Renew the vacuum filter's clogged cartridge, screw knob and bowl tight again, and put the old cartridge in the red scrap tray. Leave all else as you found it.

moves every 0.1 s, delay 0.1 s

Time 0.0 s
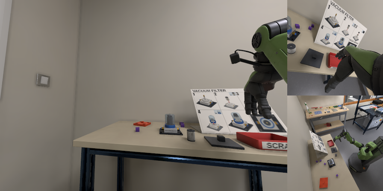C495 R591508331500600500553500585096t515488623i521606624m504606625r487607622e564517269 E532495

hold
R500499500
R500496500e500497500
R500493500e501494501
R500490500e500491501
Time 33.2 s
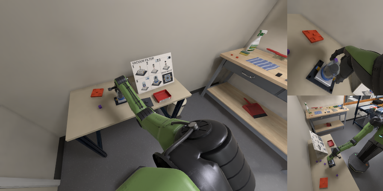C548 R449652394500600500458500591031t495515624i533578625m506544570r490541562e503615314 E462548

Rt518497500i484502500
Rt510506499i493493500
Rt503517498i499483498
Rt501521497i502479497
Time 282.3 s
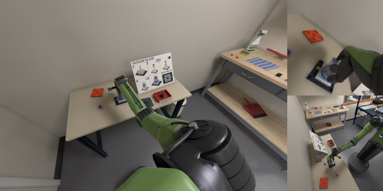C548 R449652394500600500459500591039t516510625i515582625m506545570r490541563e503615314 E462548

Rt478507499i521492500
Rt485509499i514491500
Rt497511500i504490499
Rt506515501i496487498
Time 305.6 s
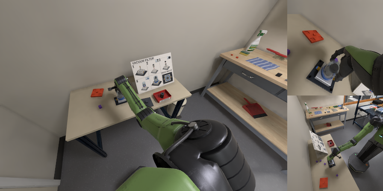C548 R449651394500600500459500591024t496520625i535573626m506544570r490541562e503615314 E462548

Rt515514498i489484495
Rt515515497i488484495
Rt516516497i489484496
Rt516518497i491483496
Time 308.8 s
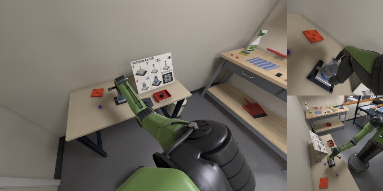C548 R449652394500600500459500591039t506509625i522582625m506544570r490541562e503615314 E462548

Rt489510499i511491500
Rt501514500i500487499
Rt509518501i492483497
Rt512519501i490482496
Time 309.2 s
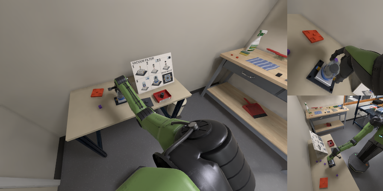C548 R449652394500600500459500591023t493520624i536572625m506544570r490541562e503615314 E462548

Rt515513502i491484497
Rt516513501i491485496
Rt516513500i489485496
Rt516514498i489484495
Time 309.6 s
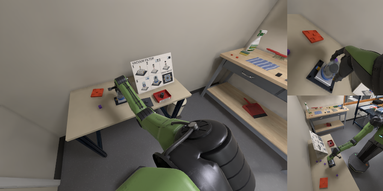C548 R449651394500600500459500591025t498519625i534573626m506544570r490541562e503615314 E462548

Rt516515498i489484496
Rt516516497i490484496
Rt515518497i491483496
Rt513519496i493482496
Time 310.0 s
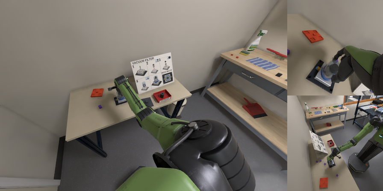C548 R449652394500600500458500591032t508514625i522577625m506544570r490541562e503615314 E462548

Rt510520496
Rt502498499i497502500
Rt500495499i500505500
Rt497496500i502505500
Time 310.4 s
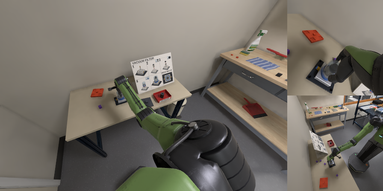C548 R449652394500600500458500591035t516512624i514579625m506544570r490541562e503615314 E462548

Rt491498500i509502500
Rt483503500i516497500
Rt480507499i519493500
Rt485509499i514491500
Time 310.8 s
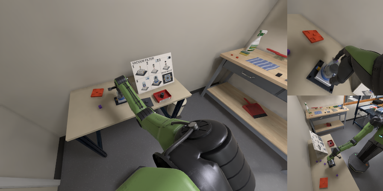C548 R449652394500600500459500591037t502511624i528581625m506544570r490541562e503615314 E462548

Rt496511501i504489500
Rt506516502i495485498
Rt512520501i491482496
Rt516516502i491484497
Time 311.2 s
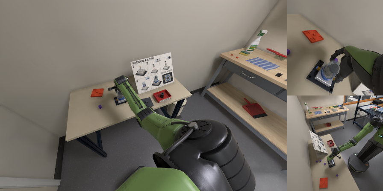C548 R449651394500600500459500591025t493519624i536572625m506544570r490541562e503615314 E462548

Rt516515501i490484496
Rt516514501i489484496
Rt515514499i489484496
Rt515515498i489484496
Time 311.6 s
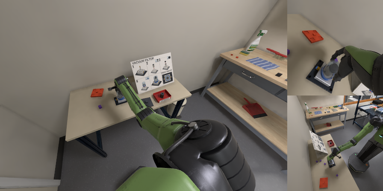C548 R449651394500600500459500591026t500518625i532574626m506544570r490541562e503615314 E462548

Rt516516497i490484495
Rt515517497i490483496
Rt514519496
Rt511520496i495482496
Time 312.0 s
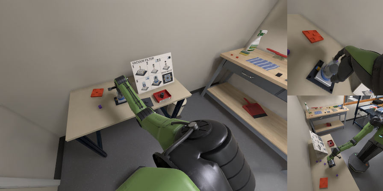C548 R449652394500600500458500591032t511514625i519577625m506544570r490541562e503615314 E462548

Rt503499500i497501500
Rt500496500i498504500
Rt499495499i500505500
Rt494497500i505503500
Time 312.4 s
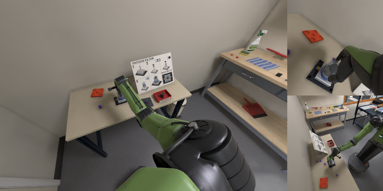C548 R449652394500600500458500591037t515511625i514581625m506544570r490541562e503615314 E462548

Rt486501500i513499500
Rt480506500i519494500
Rt482508499i518492500
Rt492510499i509491500
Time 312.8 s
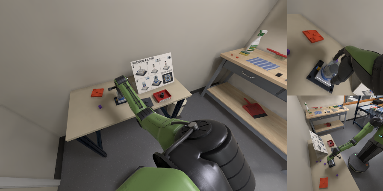C548 R449652394500600500459500591035t497512625i531579625m506544570r490541562e503615314 E462548

Rt503515501i498487499
Rt510519501i491482497
Rt516515502i491484497
Ri491484496
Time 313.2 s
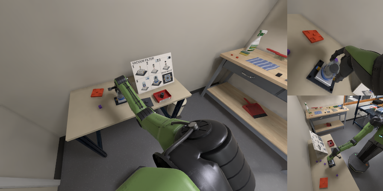C548 R449651394500600500459500591023t494521624i536572626m506544570r490541562e503615314 E462548

Rt515513500i490484496
Rt514514499i490484496
Rt514514498i489484495
Rt515515497i489484495
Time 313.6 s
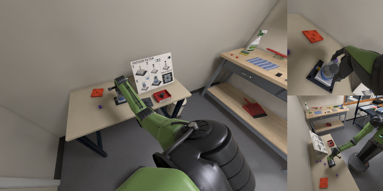C548 R449652394500600500459500591027t501518625i530574626m506544570r490541562e503615314 E462548

Rt515517497i490484496
Rt514518496i492483496
Rt512519496i494482496
Rt504499500i495501500
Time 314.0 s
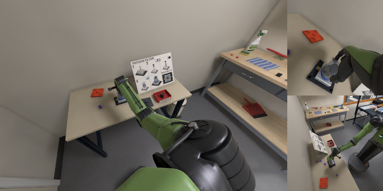C548 R449652394500600500458500591032t512514625i518578625m506544570r490541562e503615314 E462548

Rt501497500i498503500
Rt500495500i500505500
Rt497497500i503503500
Rt490499500i510501500
